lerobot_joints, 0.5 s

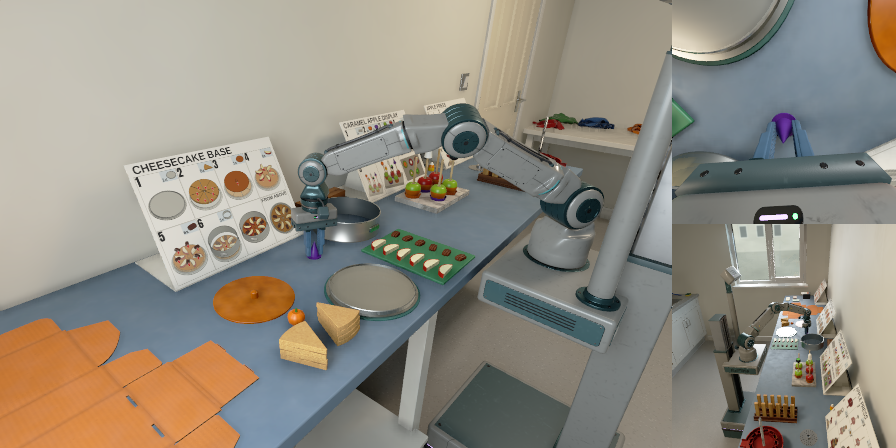R joints -56 56 -23 62 20 66 58, 532 459 19, 0 -1 -100, 42 91 -1, 22. Torso joints 481. Base. Camera -162 1148 544, 61 -68 -42, -73 -68 3
{"j1.pos": -55.6, "j2.pos": 55.9, "j3.pos": -23.0, "j4.pos": 62.5, "j5.pos": 20.5, "j6.pos": 65.7, "j7.pos": 58.5, "grip.pos": 20, "t1.pos": 481.4, "forward.pos": 0.0, "left.pos": 0.0, "turn_left.pos": 0.0}

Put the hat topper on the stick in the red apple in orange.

{"j1.pos": -55.6, "j2.pos": 54.2, "j3.pos": -23.1, "j4.pos": 62.7, "j5.pos": 20.0, "j6.pos": 67.0, "j7.pos": 58.5, "grip.pos": 0, "t1.pos": 481.3, "forward.pos": 0.0, "left.pos": 0.0, "turn_left.pos": 0.0}
